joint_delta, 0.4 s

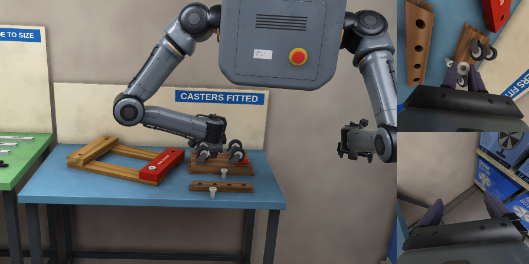R joints -46 14 -3 125 24 -33 -168, 315 -357 159, 71 -28 -65, -34 -94 4, 94. L joints -17 40 -65 123 68 -46 -62, 271 196 135, 65 8 -76, 70 34 63, 27. Torso joints 605. Base. Camera -1250 47 761, 93 13 -34, 15 -99 5

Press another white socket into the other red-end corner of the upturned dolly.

R500500500499501500499500 L564585504539450383292473 B500500500
